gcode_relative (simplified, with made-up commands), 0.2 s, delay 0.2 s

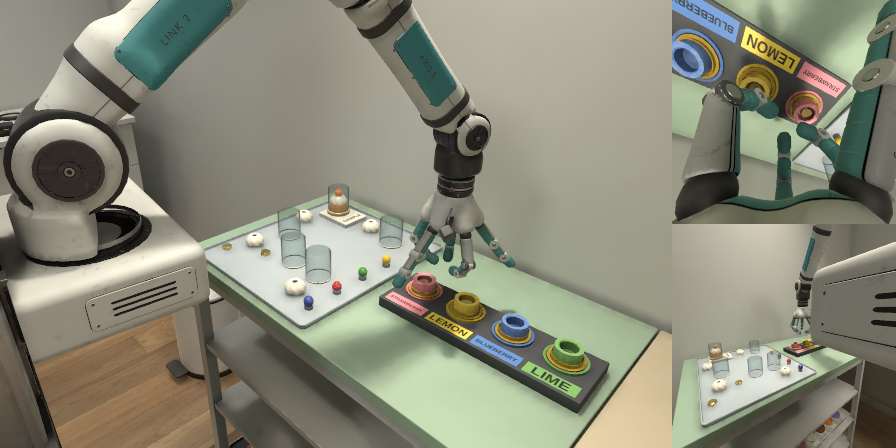R 602 -118 100, 0 0 -100, 31 95 0, 31, tips 0 -24 132, 113 -37 129, 14 19 132, -13 19 133, -108 -36 134. Base. Camera -28 -618 581, 54 71 -45, 80 -60 0

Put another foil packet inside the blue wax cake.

G91 G1 X-14.7 Y33.3 Z0.3 A0.2 B-0.4 C7.4 S31.0
M100 (little) -1.1 0.1 -0.1
